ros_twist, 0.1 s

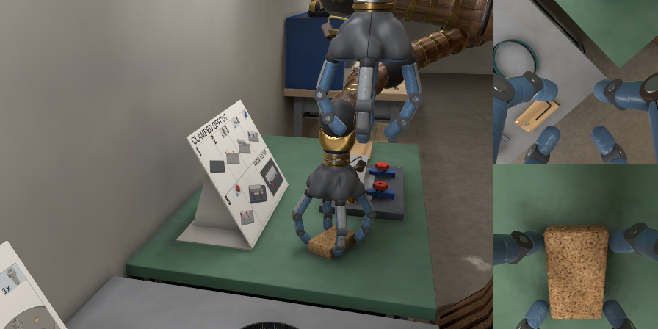R 510 428 851, 0 -1 -100, -32 95 -1, 100, tips 0 -60 179, 60 0 179, 0 60 179, -60 0 179. L 439 679 1183, 0 0 -100, 0 -100 0, 60, tips 0 40 179, 40 0 179, 0 -40 179, -39 0 179. Base. Camera 395 1501 1397, 27 -91 -33, -96 -28 -1

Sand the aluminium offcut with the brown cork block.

right_twist: {linear: {x: 0.000, y: 0.000, z: 0.000}, angular: {x: 0.00, y: 0.00, z: 0.00}}
right_gripper: {position: 0.092}
right_thumb: {thumb_x: 0.000, thumb_y: 0.010, thumb_z: 0.000}
right_index: {index_x: -0.017, index_y: 0.000, index_z: 0.000}
right_middle: {middle_x: 0.000, middle_y: -0.019, middle_z: 0.000}
right_ring: {ring_x: 0.019, ring_y: 0.000, ring_z: 0.000}
left_twist: {linear: {x: 0.000, y: 0.000, z: 0.000}, angular: {x: 0.00, y: 0.00, z: 0.00}}
left_gripper: {position: 0.060}
left_thumb: {thumb_x: 0.000, thumb_y: 0.000, thumb_z: 0.000}
left_index: {index_x: 0.000, index_y: 0.000, index_z: 0.000}
left_middle: {middle_x: 0.000, middle_y: 0.000, middle_z: 0.000}
left_ring: {ring_x: 0.000, ring_y: 0.000, ring_z: 0.000}
cmd_vel: {linear: {x: 0.000, y: 0.000}, angular: {z: 0.00}}
